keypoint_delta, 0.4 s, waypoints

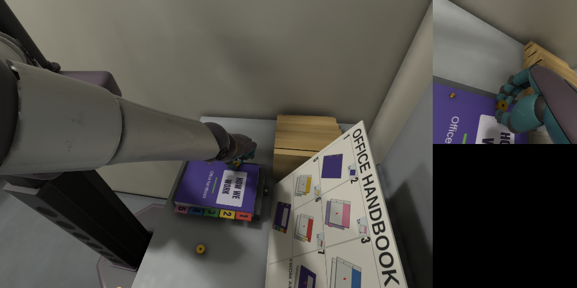R -15 525 414, -1 100 0, 49 0 87, 11, tips 13 33 124, 23 59 125, 7 60 125, -10 43 56, -22 42 51. Base. Camera 586, -10 72 68, 99 13 0

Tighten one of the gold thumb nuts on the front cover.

R500499500500501516501501486t505514495i499494498m499492497r499500500l500500500 B500500500
